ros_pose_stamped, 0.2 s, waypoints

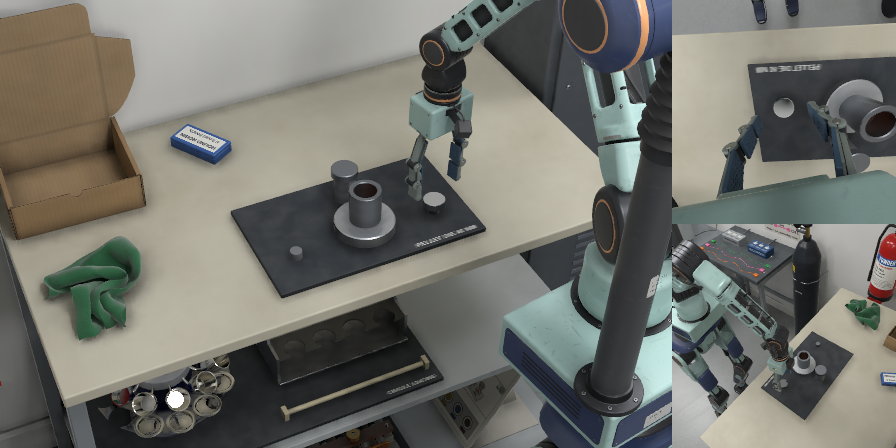R 517 -44 84, 0 1 -100, -7 100 1, 80. Base. Camera -678 949 1353, 62 -41 -67, -55 -84 0
pose: {position: {x: 0.5174, y: -0.0435, z: 0.0839}, orientation: {x: -0.036, y: 0.999, z: 0.004, w: 0.002}}
gripper: {position: 0.0797}
base: {forward: 0.0000, left: 0.0000, turn_left: 0.000}

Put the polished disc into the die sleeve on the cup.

pose: {position: {x: 0.5169, y: -0.0448, z: 0.0749}, orientation: {x: 0.003, y: 1.000, z: 0.000, w: 0.004}}
base: {forward: 0.0001, left: 0.0000, turn_left: 0.000}
